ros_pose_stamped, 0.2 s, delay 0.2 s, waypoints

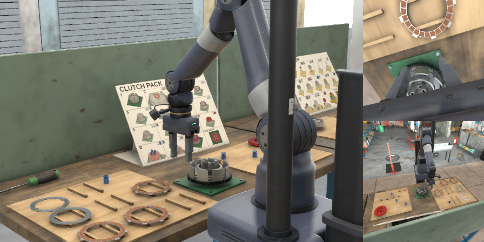R 441 30 963, 0 0 -100, 99 12 0, 53. Base. Camera -747 916 1422, 78 -58 -23, -60 -80 -2
pose: {position: {x: 0.4415, y: 0.0305, z: 0.9634}, orientation: {x: -0.662, y: -0.750, z: 0.000, w: 0.001}}
gripper: {position: 0.0533}
base: {forward: 0.0000, left: 0.0000, turn_left: 0.000}

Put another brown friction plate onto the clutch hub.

pose: {position: {x: 0.4628, y: 0.1112, z: 0.9435}, orientation: {x: -0.662, y: -0.749, z: -0.002, w: 0.001}}
base: {forward: 0.0001, left: 0.0007, turn_left: 0.000}
